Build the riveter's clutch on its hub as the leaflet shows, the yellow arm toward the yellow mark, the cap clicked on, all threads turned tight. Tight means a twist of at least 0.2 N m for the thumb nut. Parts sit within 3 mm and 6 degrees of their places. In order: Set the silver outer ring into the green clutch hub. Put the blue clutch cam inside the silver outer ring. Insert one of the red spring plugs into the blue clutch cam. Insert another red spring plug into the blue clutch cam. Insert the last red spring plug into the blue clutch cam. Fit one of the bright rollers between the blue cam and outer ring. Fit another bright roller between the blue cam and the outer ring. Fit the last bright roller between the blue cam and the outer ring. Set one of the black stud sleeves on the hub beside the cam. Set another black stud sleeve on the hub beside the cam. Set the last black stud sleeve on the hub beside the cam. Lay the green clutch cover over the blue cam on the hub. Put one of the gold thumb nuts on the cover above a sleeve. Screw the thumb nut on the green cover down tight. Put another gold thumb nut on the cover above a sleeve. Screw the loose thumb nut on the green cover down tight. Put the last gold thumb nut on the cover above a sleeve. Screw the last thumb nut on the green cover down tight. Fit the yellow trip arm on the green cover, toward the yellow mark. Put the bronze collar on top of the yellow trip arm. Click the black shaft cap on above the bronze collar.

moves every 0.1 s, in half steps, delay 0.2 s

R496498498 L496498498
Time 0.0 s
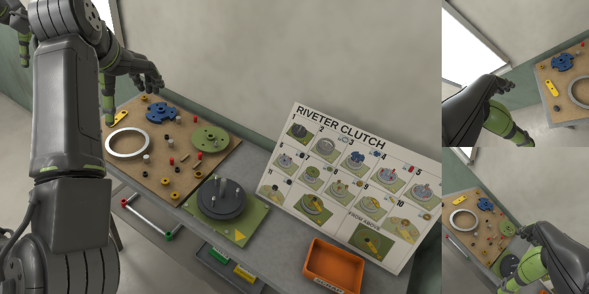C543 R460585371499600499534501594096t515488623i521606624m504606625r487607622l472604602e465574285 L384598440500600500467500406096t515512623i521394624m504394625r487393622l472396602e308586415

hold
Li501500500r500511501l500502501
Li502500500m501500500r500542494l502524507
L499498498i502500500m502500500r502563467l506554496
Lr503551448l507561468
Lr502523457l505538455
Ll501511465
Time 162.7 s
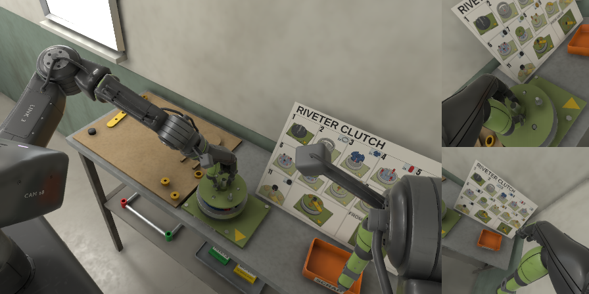C543 R553585301499600499567501575096t515488623i521606624m504606625r487607622l472604602e525574218 L511653380512598483416501446011t516472624i515436625m507455563r490457556l478458551e416589404

L496506499
L496502499
hold
hold
L496494501
hold
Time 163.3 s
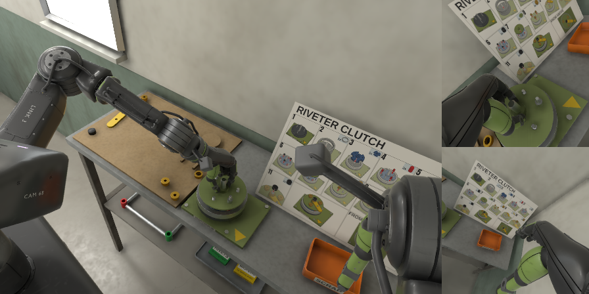C543 R553585300499600499567501575096t515488623i521606624m504606625r487607622l472604602e525574218 L511655380513598483416501446011t516472624i515436625m507455563r490457556l478458551e416589404

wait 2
L498500498t501480494i503520493
L498502498500498500500t500497499i500504499
Lt500502500i500498500
Lt500504500i500497500
Lt500507500i500494500m500500502r500501501l500501501
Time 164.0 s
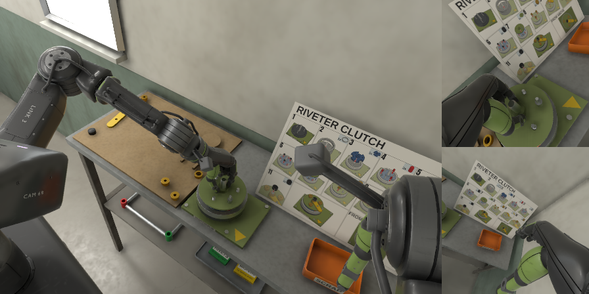C543 R553585300499600499567501575096t515488623i521606624m504606625r487607622l472604602e525574218 L511655380513598483416501445014t515473624i515434625m507455563r490457556l478458551e416589404

L498498500t500507500i500493500m500501505r500500503
L496486501i500496500m500502507r500501504l501502505
L496468501502504500500t499504501m499501507r500503505l501501503
L496444501504512499500t500500501m499500506r500502506l501501506
L492430500506520501500t500498500r500501505
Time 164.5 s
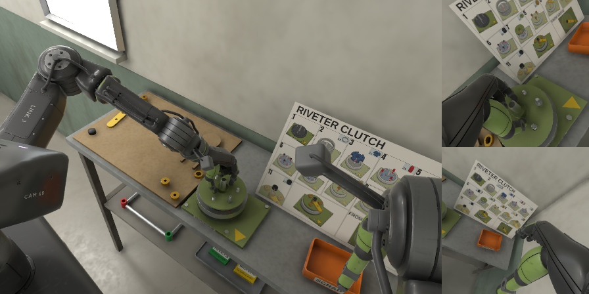C543 R553585300499600499567501575096t515488623i521606624m504606625r487607622l472604602e525574218 L511652380512598483416501446024t515481624i515427625m507457570r490459560l479460555e415588404

L472450502507526505500l500501504
L446482503507530505500m500500501r500500502e449498509
L426512505509530504500l500500501
L415532505509528504500
L417540505507528505500
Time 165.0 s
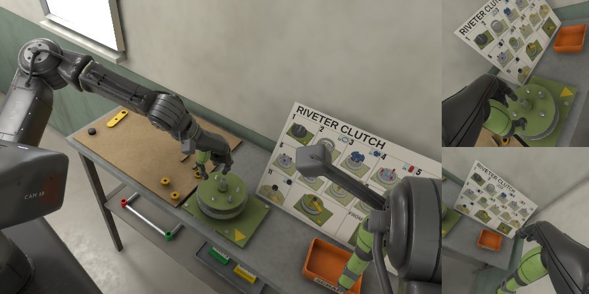C543 R553585300499600499567501575096t515488623i521606624m504606625r487607622l472604602e525574218 L498645381505599490404502471022t515479624i515427625m506457574r490460566l478461560e403586405

L423538504509530502500
L427538503511532502500
L433540502509530502500
L455540501507526503500e462524504
L478538501506520501500e486516503
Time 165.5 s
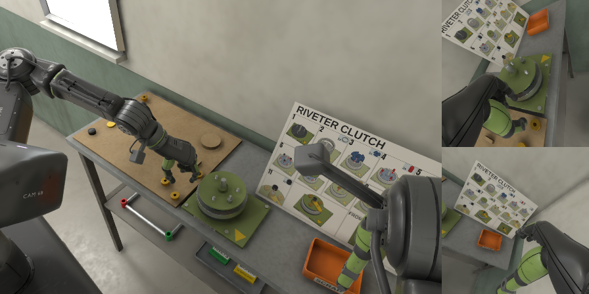C543 R553585300499600499567501575096t515488623i521606624m504606625r487607622l472604602e525574218 L480655382501600497400501497022t515479624i515427625m506457574r490460566l478461560e384597409

L492528500504512501500
L498516500502506502500
hold
hold
hold
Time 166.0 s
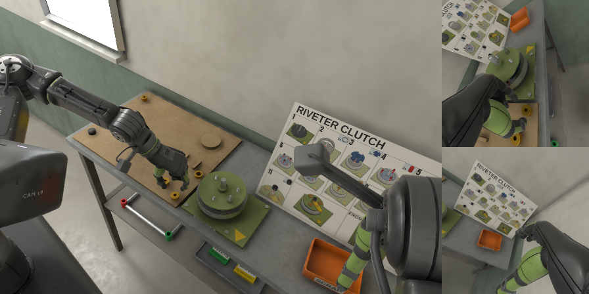C543 R553585300499600499567501575096t515488623i521606624m504606625r487607622l472604602e525574218 L477662382500600501400500508022t515479624i515427625m506457574r490460566l478461560e383599409

L500504498
L502512498
L501522496498500500500
L502528498
L502528498
L500522498
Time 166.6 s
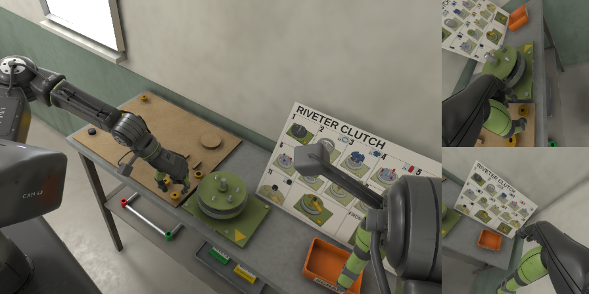C543 R553585300499600499567501575096t515488623i521606624m504606625r487607622l472604602e525574218 L478667382500600500400500508022t515479624i515427625m506457574r490460566l478461560e384601410

L498514498
L498508500
hold
hold
hold
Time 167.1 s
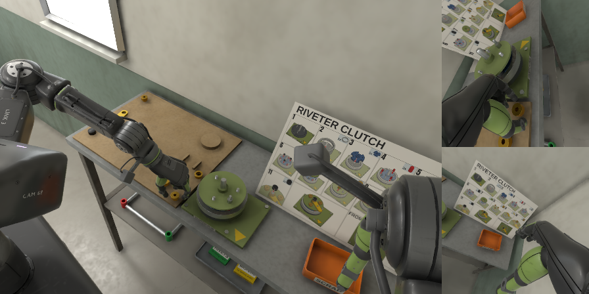C543 R553585300499600499567501575096t515488623i521606624m504606625r487607622l472604602e525574218 L478670381500600500400500508022t515479624i515427625m506457574r490460566l478461560e385603411

L500500500t500496500i500504500
L500502502
Lt500496500i500504500
Lt500497500i500504500
Lt500497500i500504500
Lt500497500i500505500
Lt500496500i500505500
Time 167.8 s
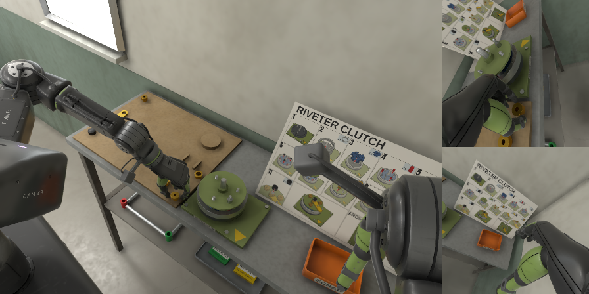C543 R553585300499600499567501575096t515488623i521606624m504606625r487607622l472604602e525574218 L478671382500600500400500507013t516473624i515433625m506457574r490460566l478461560e386603411

Li500505500
Lt500498499i500503499
L498496500t500492498i501509497m500500499r500500498l501500498
L498484500t501485496i502514495m500500497r500500497
L500468500500498500500t501483495i502515495l501500497
L500448500500492500500t501483495i502515495m500500497r500500497e496470491
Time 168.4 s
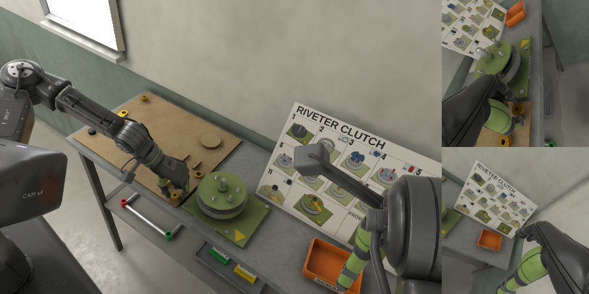C543 R553585300499600499567501575096t515488623i521606624m504606625r487607622l472604602e525574218 L478670382500600500400500507010t515472624i515437625m506457573r490460565l479461559e385603411

L506432501500486500500i503516495m500500497r500500497l501500497e500460488
L530432506500482500500m500500497r500500497
L554442515500480500500m500500497r500500497l500500498
L572458520500480502500m500500497r500499497l500500498
L582468522500478502500
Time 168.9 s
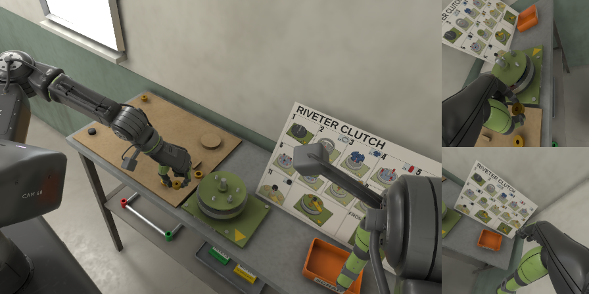C543 R553584300499600499567501575096t515488623i521606624m504606625r487607622l472604602e525574218 L482655383500600500400500496009t515471624i516437625m506456568r490460561l479461555e390594408

L584474521500476500500m500500497r500499498l500499498e581472485
L578476520500474498500e574474481
L554488515500478498500
L530504508502484500500t502484495m500499498r500499499l500499499
L511508506502490500500
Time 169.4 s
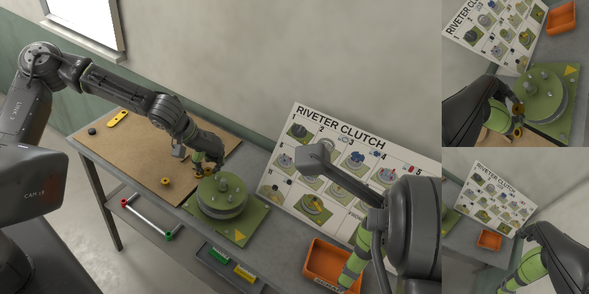C543 R553585300499600499567501575096t515488623i521606624m504606625r487607622l472604602e525574218 L504648388499600499403499474009t515471624i516437625m506456564r490459558l479460552e410588405

L500504502
L498500500m500499500r499499499l500499499
hold
hold
hold
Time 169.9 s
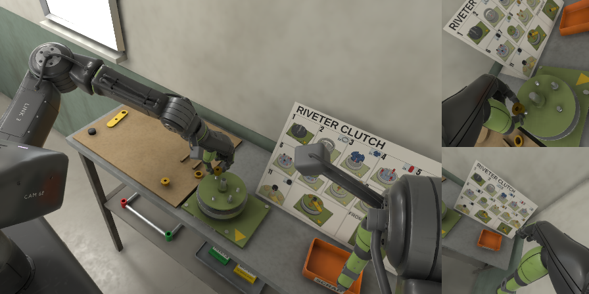C543 R553585300499600499567501575096t515488623i521606624m504606625r487607622l472604602e525574218 L507649389499600499405499468010t516470624i516437625m506455563r490458556l478458551e412587404

L496498499500500498500
L494500499501500496500
L494502499501500496500
L494502501
L496506501
L496508501
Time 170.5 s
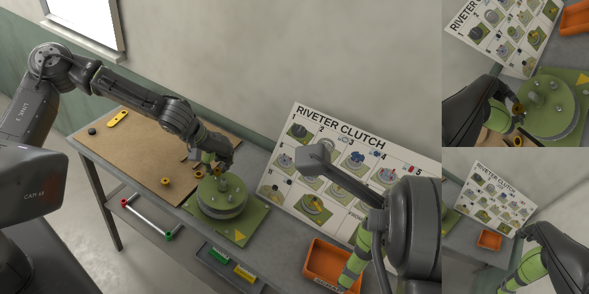C543 R553585300499600499567501575096t515488623i521606624m504606625r487607622l472604602e525574218 L507650389501600500405501468010t516470624i516437625m506455563r490458556l478458551e411588405

L498508498
L498508500
L496508501
hold
L496500499
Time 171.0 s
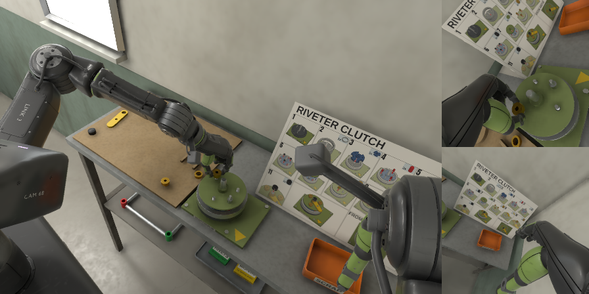C543 R553585300499600499567501575096t515488623i521606624m504606625r487607622l472604602e525574218 L507653389501600500405501468010t516470624i516437625m506455563r490458556l478458551e411589405

hold
hold
L498500498500498498500t501492498i500508498
Lt500501500i500501500
Lt500502500i500498500
L499500504t501503500i501497500
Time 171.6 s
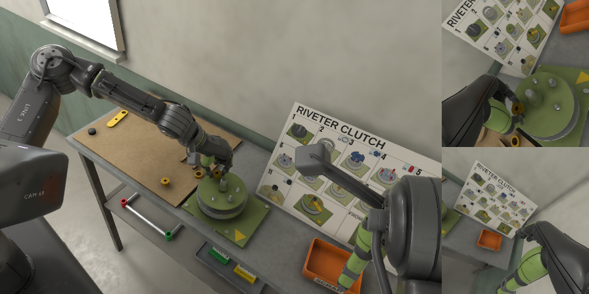C543 R553585300499600499567501575096t515488623i521606624m504606625r487607622l472604602e525574218 L507653389502600500405502467011t515471624i515436626m506455563r490458556l478458551e411589405

L510500527500500502500
L518500545501502504500t500501500
L514498536
Lt499495499
Lm500501503r500501502l500501502
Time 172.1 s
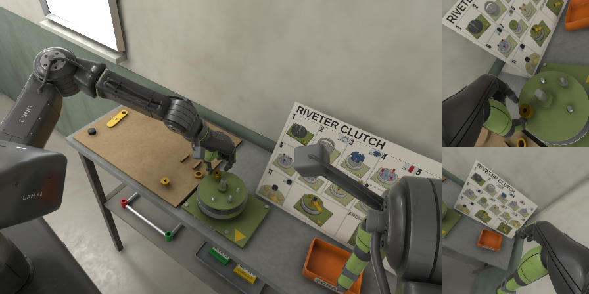C543 R553585301499600499567501575096t515488623i521606624m504606625r487607622l472604602e525574218 L509653396500600500405500468016t515475624i516433626m506455563r490458556l478458551e413591406

Li499499500m500502507r500501504l500501503
Lt500501501m500502507l501502506
Lm500501507r500501506l501501503
L478498494m500500502e485490499
L445498483m500500502r500501505l500500502e455482501
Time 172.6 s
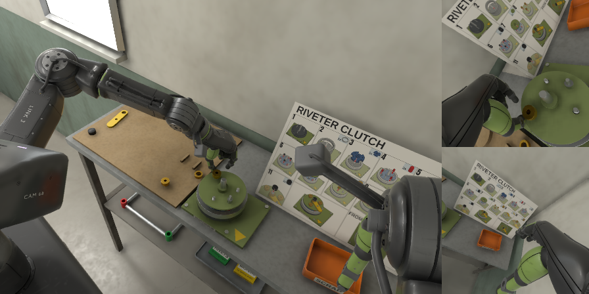C543 R553585300499600499567501575096t515488623i521606624m504606625r487607622l472604602e525574218 L509653395500600500405500468015t515475625i515432626m506457571r490459562l478460556e413591406

L447496460m500500502r500500502e465484499
L486496431r500500502
L532498438m500499502l500500502
L564500464i503512499
L552498522i501509499l501500501
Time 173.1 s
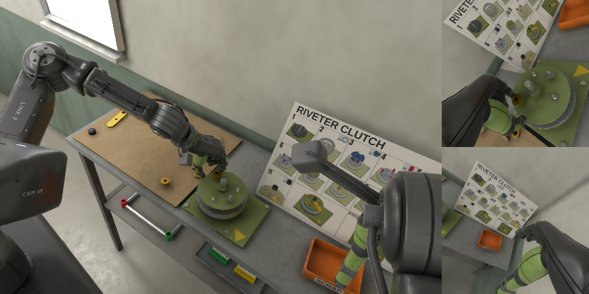C543 R553585301499600499567501575096t515488623i521606624m504606625r487607622l472604602e525574218 L507653384500600500405500468017t515475625i515429626m506457574r490460566l478460558e412587404

L508500568i500502500
L463500565l501501501e452510516
L429500533t492497499
L443500483t488492499i500499500
L490500433500500500500t496497499
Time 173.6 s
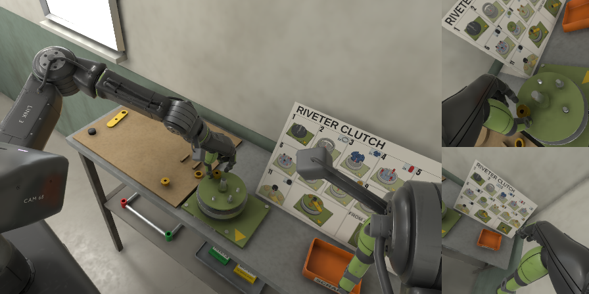C543 R553585300499600499567501575096t515488623i521606624m504606625r487607622l472604602e525574218 L504653394500600500405500468017t518477625i515432626m506456574r490460566l479461560e408590406

L535498433t499499500
L567498459i502510499e570494481
L551498520i501510498e540506494
L508498566t500501500i500502499e490518512
L461500565e451514519
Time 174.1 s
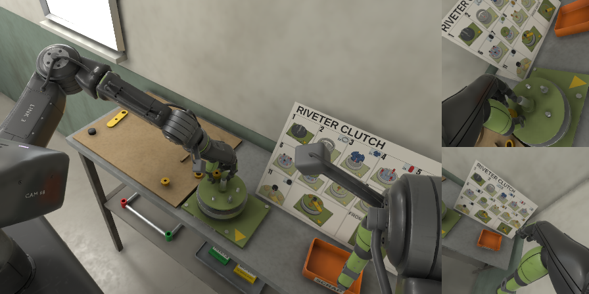C543 R554585300499600500567501575096t515488623i521606624m504606625r487607622l472604602e525574218 L512653386500600500405500468015t515474624i515432625m507456574r490460566l479461560e417588403

L429500533t492498500i500499501
L444500485t488493499
L490500433
L535498433t499499500
L565500460i502510499e568494482
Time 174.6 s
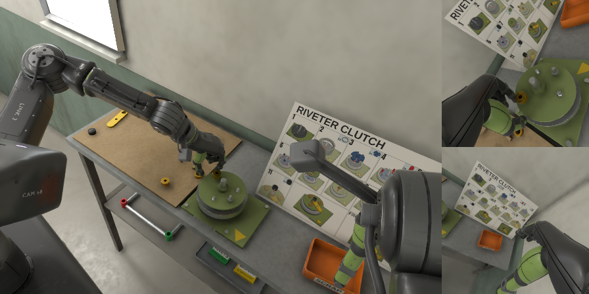C543 R552584302499600499566501575096t515488623i521606624m504606625r487607622l472604602e525574218 L502653390501600501406501466020t514474624i513423627m507456574r490460566l479461560e408589405

L551498520i501509498
L508498568i500502499
L461500565
L427500534t492498499i500499500
L444500485t488493499e458488503
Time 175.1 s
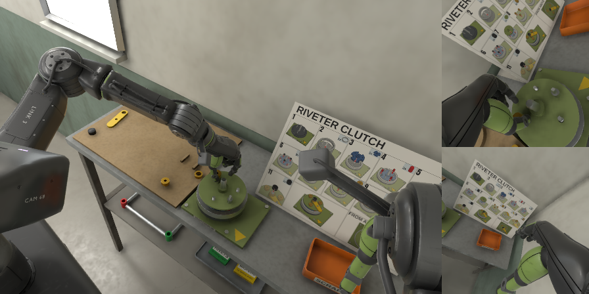C543 R553585299499600500567501575096t515488623i521606624m504606625r487607622l472604602e525574218 L509653392500600500405500468021t526481625i515433625m507456574r490460566l479461560e413591405

L490500433e516476487
L535498433t499499500e554484483
L565498460e568500484
L551498520i501509499e540510494
L508498566i500502500
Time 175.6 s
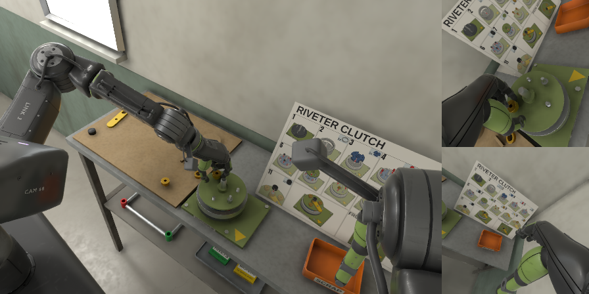C543 R553585301499600499567501575096t515488623i521606624m504606625r487607622l472604602e525574218 L509653385500600500405500468016t515474624i515431625m507456574r490460566l479461560e416588404

L461500565
L429500533t492498499i500499500
L444500485t491494499
L488500433t497498499e514480489
L535498433t498499500i500501500e553480481
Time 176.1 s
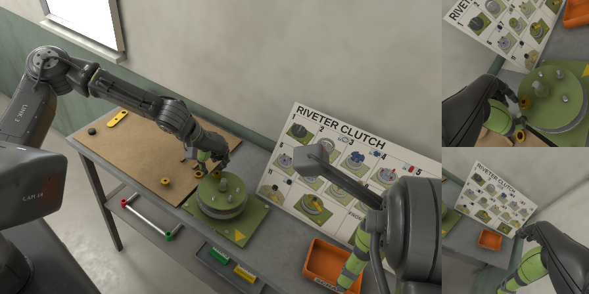C543 R552584301499600499566501575096t515488623i521606624m504606625r487607622l472604602e525574218 L501653392501600500405501468017t517475624i515431625m507456574r490460566l479461560e407590406

L566500462i502511499e568496482
L551498520i501509499
L506498566i500502500
L461498565
L429500533t492498500
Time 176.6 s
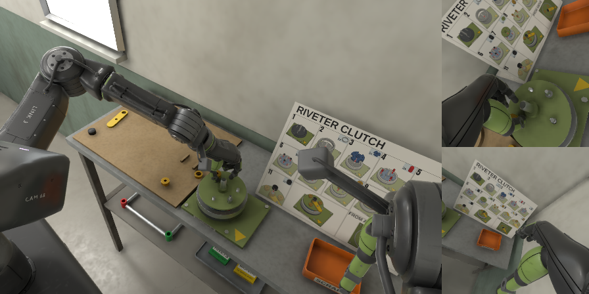C543 R554585299499600500567501575096t515488623i521606624m504606625r487607622l472604602e525574218 L510653391500600499405500468020t528479625i515432625m507456574r490460566l479461560e416590404

L444500485t491494499e458488503
L490500433t497498499e516476487
L535498433i500501500
L565498460t499500500i502510499
L551498520i502509499
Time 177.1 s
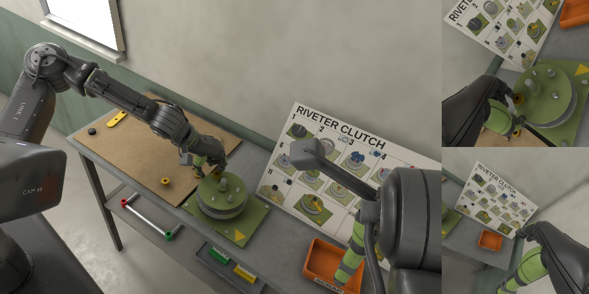C543 R553585302499600499567501575096t515488623i521606624m504606625r487607622l472604602e525574218 L505654386501600500405501467019t515475624i514425626m507456574r490460566l479461560e412588404

L508498566i500502500
L480498572
L480500551t492497500
Lt488490499
Lt492489498
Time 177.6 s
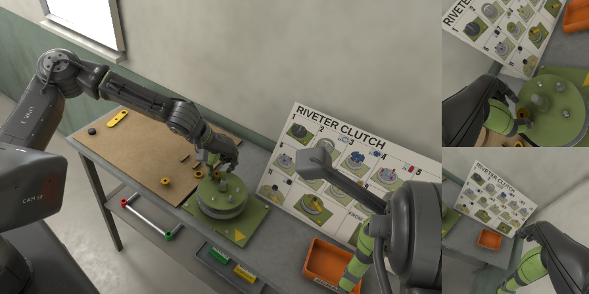C543 R552584300499600499567501575096t515488623i521606624m504606625r487607622l472604602e525574218 L509653395500600500405500468023t519482625i515432626m507456574r490460566l479461560e413592406

Lt497497500
Lt499500500
Lt502502501
L495496497t502501500
hold
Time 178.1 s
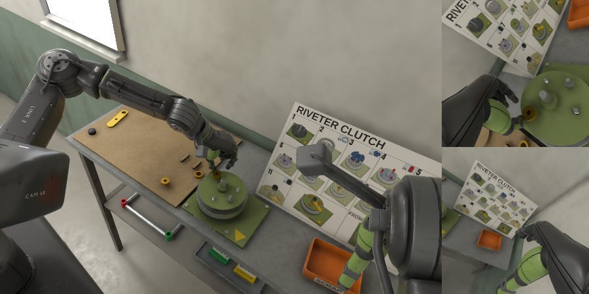C543 R553585300499600499567501575096t515488623i521606624m504606625r487607622l472604602e525574218 L510654395500600500405500468015t514474624i515432626m507456574r490460566l479461560e413592406

hold
hold
hold
L463496487e472490502
L435496473t501500500e449484502
L462498445e485482495
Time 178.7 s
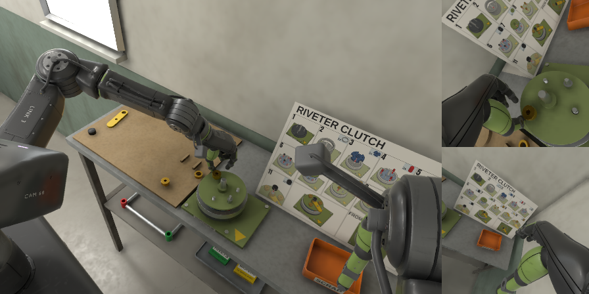C543 R553585301499600499567501575096t515488623i521606624m504606625r487607622l472604602e525574218 L507654394500600500405500468015t515475624i515432626m507456574r490460566l479461560e411591406

L510500429e538482484
L552500446e564492483
L564500493i503514498e559506488
L532498546i501504499e513516505
L485500573i500501500e467518517
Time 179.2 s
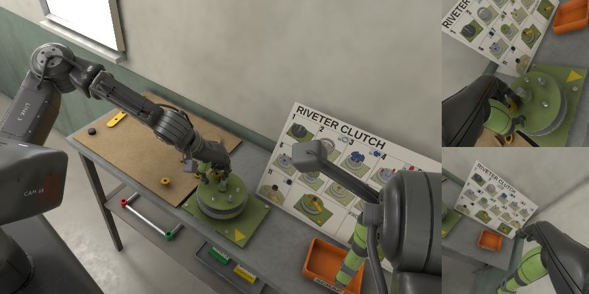C543 R553585300499600499567501575096t515488623i521606624m504606625r487607622l472604602e525574218 L511653385500600500405500468015t515475624i515432625m507456574r490460566l479461560e417589403

L443498549t497499500i500499501
L427500511t490497500i499499500
L464500456t491496499
L514500428t497499500
L554498444t498500500e565488480
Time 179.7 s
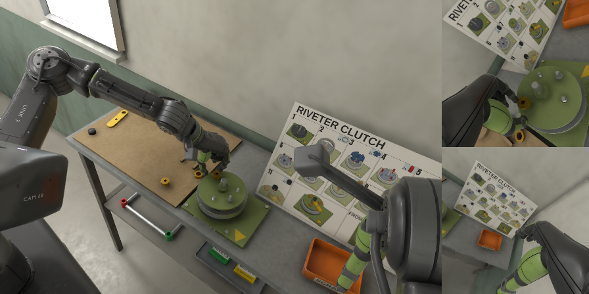C543 R552584301499600499566501575096t515488623i521606624m504606625r487607622l472604602e525574218 L501654391501600501406501467018t516475625i514427626m507456574r490460566l479461560e407590406

L565500487t501500500i503514499e560500485
L532496544i501505500e515514503
L485498573i500501500e467518517
L443500549e441508519
L427500511t491497500e437496511
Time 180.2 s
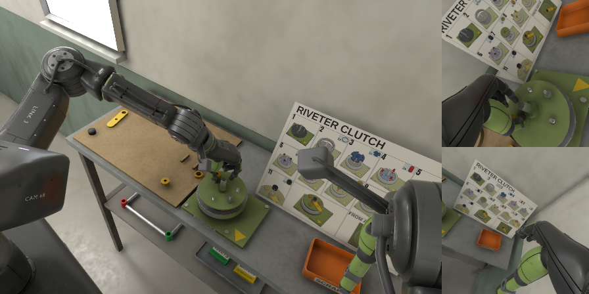C543 R554585299499600500567501575096t515488623i521606624m504606625r487607622l472604602e525574218 L511653390500600499405500469018t527478625i515433625m507456574r490460566l479461560e415591405

L464500456t492496499i500499500
L513500426t497499500
L553500442t498499500
L565500487i502514499
L532496544i501505500
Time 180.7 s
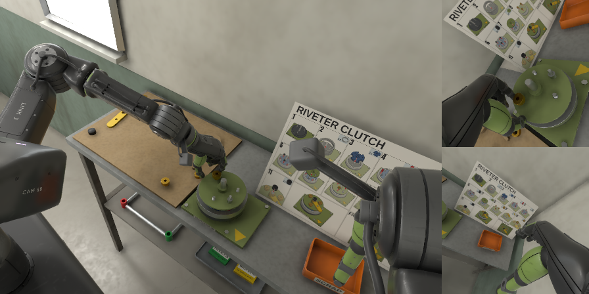C543 R553585301499600499567501575096t515488623i521606624m504606625r487607622l472604602e525574218 L507654384500600500405500468017t514475625i515428626m507456574r490460566l479461560e414589404

L485498575i500501500e468512515
L443500551
L427500511t490498500
L464500454t492496499
L514498428t498499500
